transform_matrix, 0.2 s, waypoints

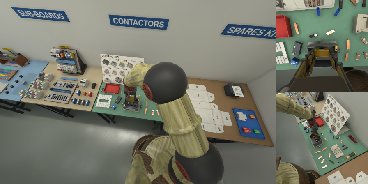R 346 439 110, 0 1 -100, 28 -96 0, 50. Camera 34 226 929, 43 20 -88, 43 -90 0
matrix: 0.959 0.283 0.003 0.346 0.283 -0.959 0.005 0.439 0.004 -0.004 -1.000 0.110; gripper: 0.050

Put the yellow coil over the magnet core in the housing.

matrix: 0.959 0.283 0.001 0.346 0.283 -0.959 0.003 0.439 0.002 -0.002 -1.000 0.138; gripper: 0.041
